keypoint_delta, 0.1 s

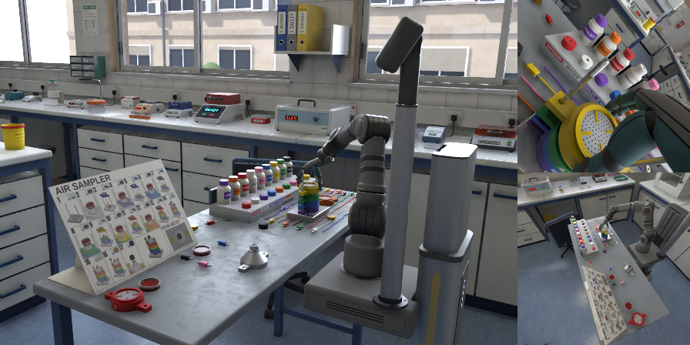R 200 486 1794, 1 100 1, -86 0 50, 73, tips 12 -2 105, 18 84 105, 4 83 106. Base. Camera 606, 0 24 97, 100 -1 0

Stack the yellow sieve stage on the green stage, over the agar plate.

R500507500488500507514501492t501519501i499487502m500495500 B500500500
